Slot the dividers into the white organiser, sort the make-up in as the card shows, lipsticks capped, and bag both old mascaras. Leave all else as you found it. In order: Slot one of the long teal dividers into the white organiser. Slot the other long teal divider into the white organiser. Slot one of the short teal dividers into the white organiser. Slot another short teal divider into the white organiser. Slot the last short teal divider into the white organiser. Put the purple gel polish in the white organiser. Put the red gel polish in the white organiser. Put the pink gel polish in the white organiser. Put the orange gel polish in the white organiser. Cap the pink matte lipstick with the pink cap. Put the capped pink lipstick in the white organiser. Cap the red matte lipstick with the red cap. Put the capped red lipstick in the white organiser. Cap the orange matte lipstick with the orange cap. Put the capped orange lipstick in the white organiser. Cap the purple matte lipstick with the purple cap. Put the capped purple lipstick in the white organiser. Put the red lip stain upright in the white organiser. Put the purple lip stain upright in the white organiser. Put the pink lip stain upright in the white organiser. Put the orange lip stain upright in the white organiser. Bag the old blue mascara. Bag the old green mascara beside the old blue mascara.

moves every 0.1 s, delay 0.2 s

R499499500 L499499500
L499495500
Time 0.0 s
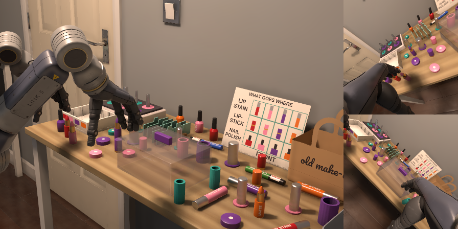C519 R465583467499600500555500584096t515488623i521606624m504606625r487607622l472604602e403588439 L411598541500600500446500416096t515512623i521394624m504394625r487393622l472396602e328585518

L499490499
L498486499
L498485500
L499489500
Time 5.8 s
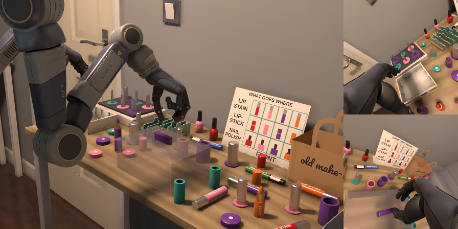C519 R498590517499600500600501505019t515529625i524563626m506563626r490540566l479539560e444587461 L410587595500600500431500428096t515512623i521394624m504394625r487393622l472396602e351589540

R499504536501518500500t500502499i500498499m500497499 L460495531
R499503529500514500500t501508498i499496499m500495498r500501498l500501498 L466497526
R500502525501512500500t500501500i499500500m500499500r500501500l501500500e504495532 L471497522
R500503525501513500500i500501501e484501540 L471496522
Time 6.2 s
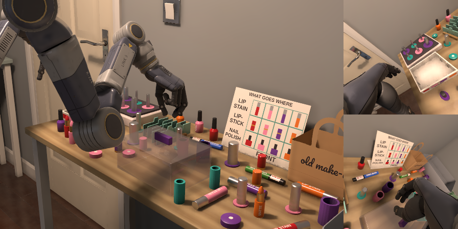C519 R499592534500600500597500477008t516536623i523558625m506559624r490540565l478539559e460581472 L391585610500600500430500428096t515512623i521394624m504394625r487393622l472396602e354589543

R499506528500514500500r500500501e477501545 L469496524
R498507531500515500500e481496544 L468496525
R499508535500516500500e487489544 L472497521
R499510537500518499500e493483544 L479497516
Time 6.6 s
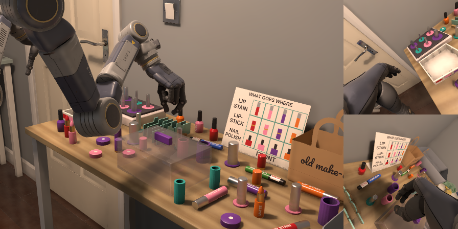C519 R498595547499600500589500455011t515533624i524560626m506560625r490541566l479539560e453581491 L378583621500600500430500428096t515512623i521394624m504394625r487393622l472396602e357588552

R499513537501518499500e498479541 L488498508
R500515535501517500500
R500517526500514500500
R500517515500509500500
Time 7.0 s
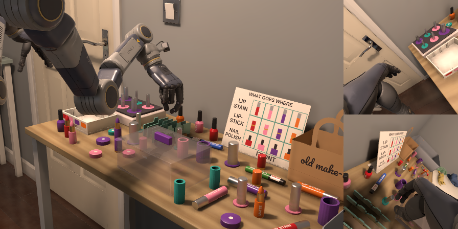C519 R498601563500600499575500433012t515533624i524560626m506560625r490541566l479539560e451572509 L374583624500600500430500428096t515512623i521394624m504394625r487393622l472396602e358587556

R500511506
R500503501501501500500
hold
hold
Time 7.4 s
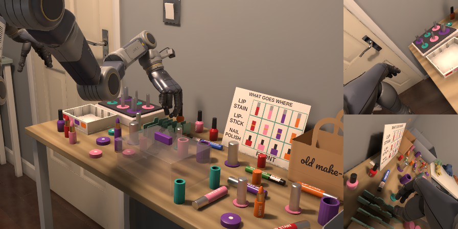C519 R498605566500600499571500429012t515533624i524560626m506560625r490541566l479539560e451568514 L374583624500600500430500428096t515512623i521394624m504394625r487393622l472396602e358587556

hold
hold
R500499498
R500499497 L501499498
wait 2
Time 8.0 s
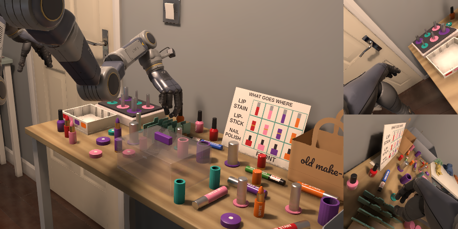C519 R498605566500600500571500429012t515533624i524560626m506560625r490541566l479539560e451568513 L374583624500600500431500428096t515512623i521394624m504394625r487393622l472396602e358587556

hold
R500511497
R501523495
R500526495
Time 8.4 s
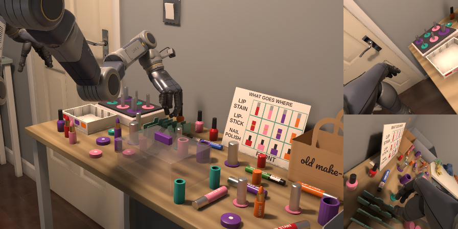C519 R499607565500600500571500429012t515533624i524560626m506560625r490541566l479539560e451569513 L374583624500600500431500428096t515512623i521394624m504394625r487393622l472396602e358587556

R500521497t500505500i500494500m500496500
R499512500m500495500
R498504501t500505500i500493499m500495500
R498500500t500505500i500494499m500495500
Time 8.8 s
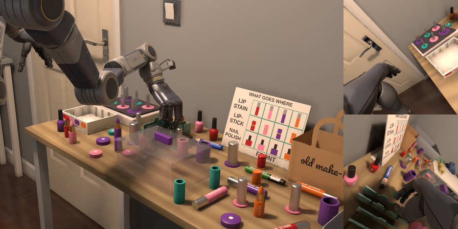C519 R499616565500600500571500429005t515537624i524556626m506557626r490541566l479539560e450570511 L374583624500600500431500428096t515512623i521394624m504394625r487393622l472396602e358587556

Rt500505500m500495500
R499497499t500504498i499498499m500498499
R500494499t501511496i498495498m500497497r500500498l500500498
R500490499t502517492i498492496m500494495r500500497l500500497
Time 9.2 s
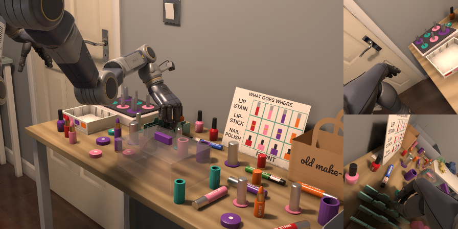C519 R498616565500600500571500429000t515538625i524553626m506553626r490541566l479539560e450570512 L374583624500600500431500428096t515512623i521394624m504394625r487393622l472396602e358587556

R500485498
R500478499t502516494i498491497m499493497r500500497l501500497
R500473499r500500497
R500472498l501501498
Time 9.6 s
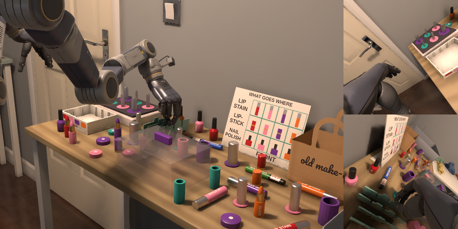C519 R498610565500600500571500429000t516540624i524553625m507554625r490540563l479539557e450570512 L374583624500600500431500428096t515512623i521394624m504394625r487393622l472396602e358587556

R500475498r500500497l500500498
R500485499
Rr500501497l500500498
hold
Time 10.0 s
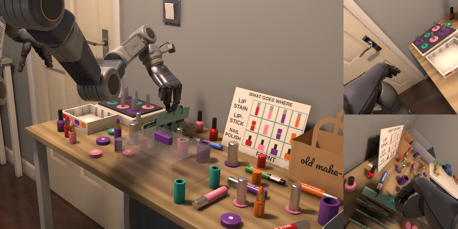C519 R498600565500600500571500429000t515540624i524553626m506553625r490540560l479539554e451568514 L374583624500600500431500428096t515512623i521394624m504394625r487393622l472396602e358587556

hold
R496489500500498500500r499501498l500501499e493499505
R491478502500495500500e481499510
R481475507500489499500e473501510
R472478510500484498500i497491496r500501499l500501499e473504506
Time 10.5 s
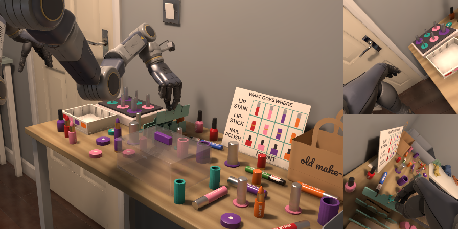C519 R497597565500600500572500431000t515540624i524553626m506553625r490542557l479540552e447568516 L374583624500600500431500428096t515512623i521394624m504394625r487393622l472396602e358587556

R468483512499482498500e479505501
R468489512499481499500e485505498
R468493512500481499500
R468495513500481499500
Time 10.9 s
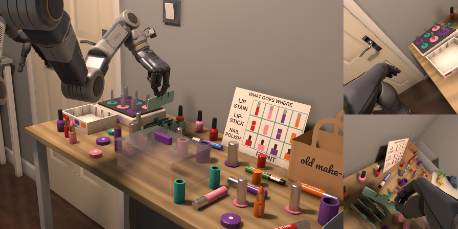C519 R485588570502600499587498450000t515540624i523552625m506553625r490542556l478541551e438570516 L374583624500600500431500428096t515512623i521394624m504394625r487393622l472396602e358587556

R468496513500481499500
R467497513500481499500
R467499512500481498500
R468499512500481498500
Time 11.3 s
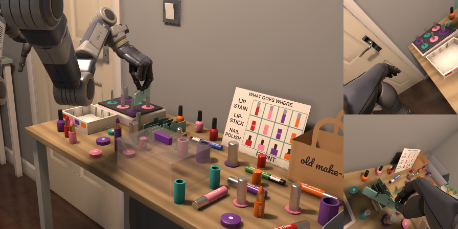C519 R469586577504600500598496481000t515540624i523553625m506553625r490542556l478541551e433573514 L374583624500600500430500428096t515512623i521394624m504394625r487393622l472396602e358587556

R468500512499481499500
R468500513499481499500
R468500513500481499500
R467501512500481499500
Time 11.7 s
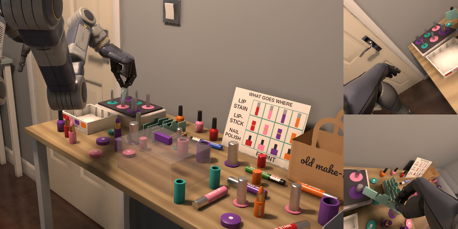C519 R457586582507600500600494506000t515540624i523553625m506553625r490542556l478541551e429574512 L374583624500600500431500428096t515512623i521394624m504394625r487393622l472396602e358587556

R468502512500481499500
R468504512500481499500
R468506512500481499500
R468509512500481499500
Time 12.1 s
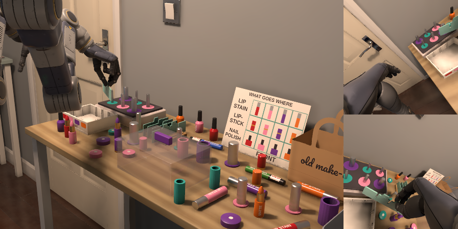C519 R442587589508600502593492535000t515540624i523553625m506553625r490542556l478541551e427575510 L374583624500600500431500428096t515512623i521394624m504394625r487393622l472396602e358587556

R468514512500481499500
R471520511500483500500
R480522507500488500500
R490520503501494500500
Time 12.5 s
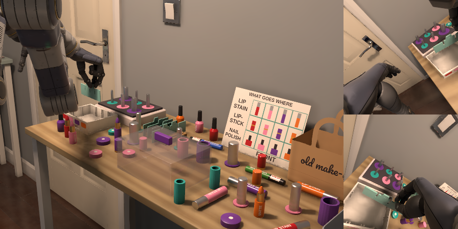C519 R428593595509600503579491560000t515540624i523553625m506553625r490542556l478541551e425577508 L374583624500600500431500428096t515512623i521394624m504394625r487393622l472396602e358587556

R497513500
hold
R501499499500500500500
Rt501516494
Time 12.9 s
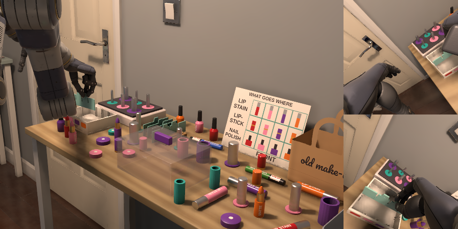C519 R424600596509600505574490567000t515540624i523553625m506553625r490542556l478541551e425578506 L374583624500600500431500428096t515512623i521394624m504394625r487393622l472396602e358587556

hold
R502504498
R504508497500499500500
R503509497
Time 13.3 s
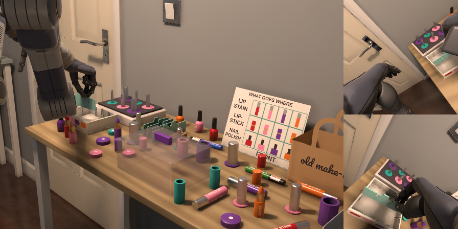C519 R424600597509600504574490567000t514540624i523552625m506553625r490542556l478541551e425578506 L374583624500600500431500428096t515512623i521394624m504394625r487393622l472396602e358587556

R501507498
R500505498
R500504499
R499503500
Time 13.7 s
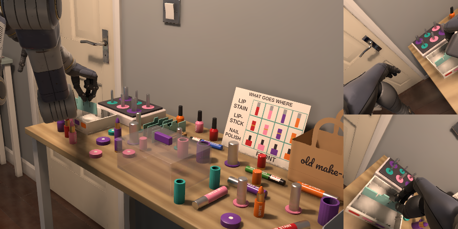C519 R425604596509600504573491568000t514540624i523552625m506553625r490542556l478541551e426579504 L374583624500600500431500428096t515512623i521394624m504394625r487393622l472396602e358587556

R498501500501500501500
R499501499502500502500
R501503497503500503500
R502505496504500503500
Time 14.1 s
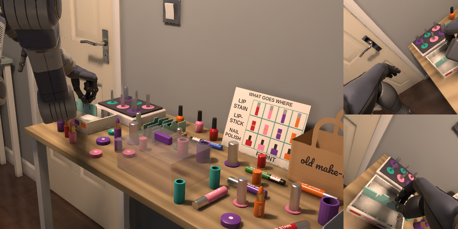C519 R425605596508600505573491567000t514540624i523552625m506553625r490542556l478541551e426580504 L374583624500600500431500428096t515512623i521394624m504394625r487393622l472396602e358587556

R503505496504500503500
R502505497
R501505498501500501500
hold
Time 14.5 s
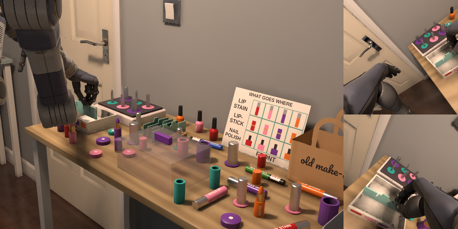C519 R426608596504599510574491567000t514540624i523552625m506553625r490542556l478541551e427582500 L374583624500600500431500428096t515512623i521394624m504394625r487393622l472396602e358587556

hold
R500500499
hold
R500500499
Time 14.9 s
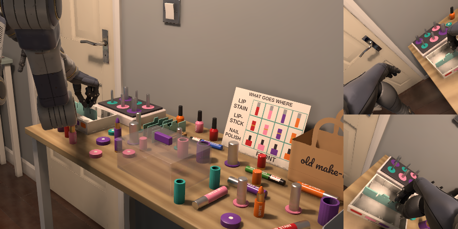C519 R426609596503599510574491567000t514540624i523552625m506553625r490542556l478541551e427582499 L374583624500600500431500428096t515512623i521394624m504394625r487393622l472396602e358587556

R500504498
R501509498
R501512498
R500511499
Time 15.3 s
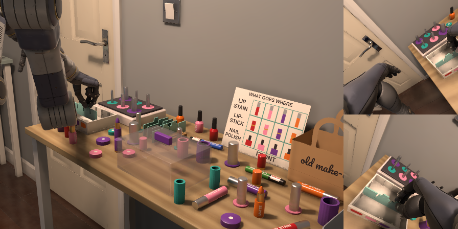C519 R426610595503599510574491567000t514540624i523552625m506553625r490542556l478541551e427582499 L374583624500600500431500428096t515512623i521394624m504394625r487393622l472396602e358587556

R500509499
R500507498t501512496i499493498m500495498
R500504498t500504499i500498499m500498499
Rt500499500i500501500m500501500
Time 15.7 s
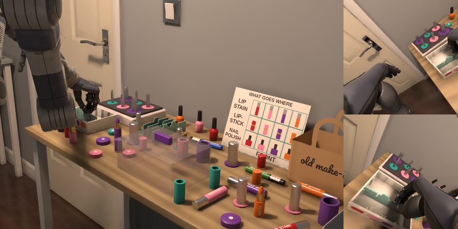C519 R426615596503599510574491567000t514540624i523553625m506553625r490542556l478541551e427583498 L374583624500600500431500428096t515512623i521394624m504394625r487393622l472396602e358587556

R500500499t500498500i499502500m500502500
Rt500497500i500503500m500503500
Rt500496500i500504500m500504500
Rt500496500i500505500m500504500r500500503l500500503
